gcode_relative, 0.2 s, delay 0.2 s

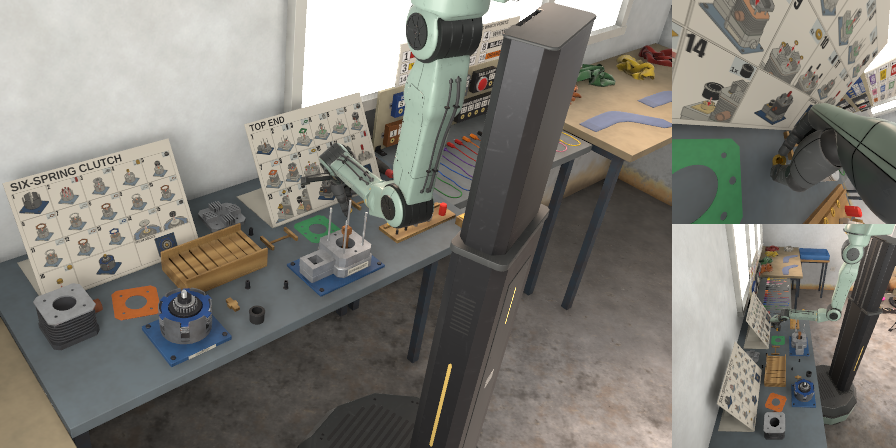R 415 -305 28, -24 -13 -96, 49 -87 0, 8, tips 21 37 149, 21 74 150, 8 54 76, -13 52 67. Base. Camera -424 1201 1178, 41 -71 -58, -84 -54 8

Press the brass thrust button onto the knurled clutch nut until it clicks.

G91 G1 X-1.0 Y3.7 Z-0.9 A-3.6 B6.7 C-2.4 S0.0
